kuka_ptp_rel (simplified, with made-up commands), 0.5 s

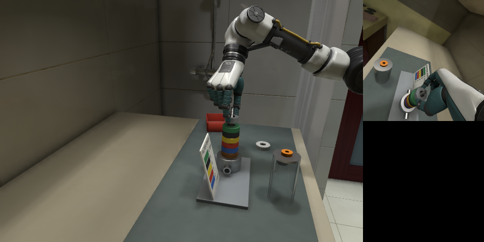R joints 46 21 70 51 -100 -46, 578 -292 174, -10 8 -99, 61 79 0, 16, tips 15 25 124, 16 68 125, 7 45 63, -10 42 56, -22 42 51. Torso joints 448. Base. Camera 718 346 410, -2 -93 -37, -100 2 -1

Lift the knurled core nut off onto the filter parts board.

PTP_REL {A1 1.18, A2 0.44, A3 1.27, A4 0.57, A5 -1.89, A6 1.54}
GRIP(1.1)
